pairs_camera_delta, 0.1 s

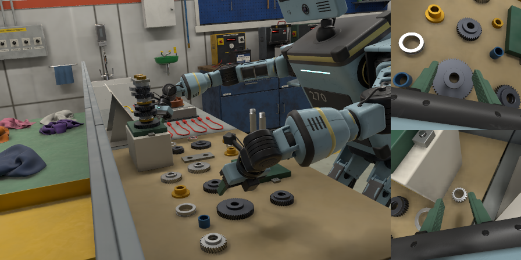R -196 0 1599, -34 87 -35, -82 -9 57, 45. L 101 155 936, -23 54 81, 91 -19 38, 64. Base. Camera 475, -8 -96 -26

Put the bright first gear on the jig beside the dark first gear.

R: position x=-3 y=+6 z=+1 rotation rx=-0.4 ry=+0.4 rz=+0.6 | L: position x=+0 y=+0 z=+0 rotation rx=+0.0 ry=+0.0 rz=+0.0 | base forward=+0 left=+0 turn_left=+0.0
